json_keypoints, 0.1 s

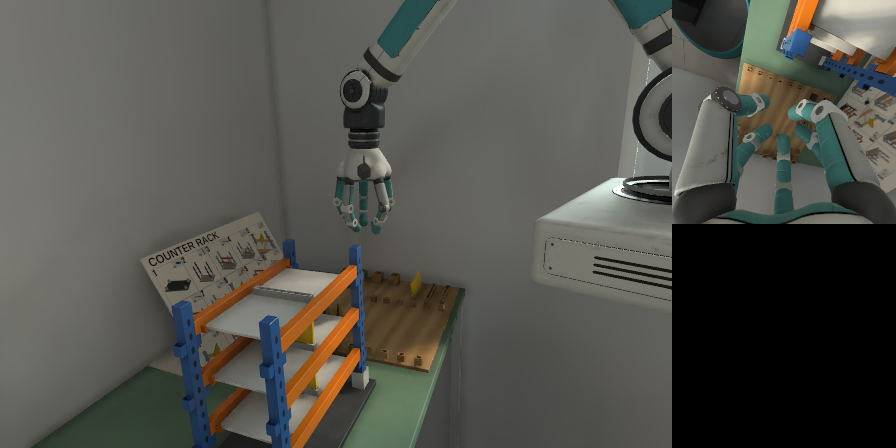R 538 86 1143, 3 2 -100, 98 -21 3, 40, tips 0 -40 147, 21 -7 147, 13 18 147, -14 18 146, -22 -7 146. Base. Camera -13 699 1368, 69 -67 -26, -71 -71 -5
{"arm": {"points": [534.0, 83.8, 1263.0, 508.1, 92.6, 1142.3, 567.2, 79.7, 1143.8], "thumb": [0.0, -39.9, 146.7], "index": [21.0, -6.9, 146.6], "middle": [13.1, 17.9, 146.6], "ring": [-13.5, 18.1, 146.4], "little": [-21.8, -7.2, 146.5]}, "base": [0.0, 0.0, 0.000]}

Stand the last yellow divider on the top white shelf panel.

{"arm": {"points": [554.2, 28.3, 1243.9, 531.9, 39.9, 1123.5, 582.0, 20.3, 1124.4], "thumb": [0.0, -28.9, 146.7], "index": [21.6, -7.0, 146.9], "middle": [13.0, 17.8, 146.6], "ring": [-13.3, 18.7, 146.4], "little": [-21.9, -7.4, 146.5]}}
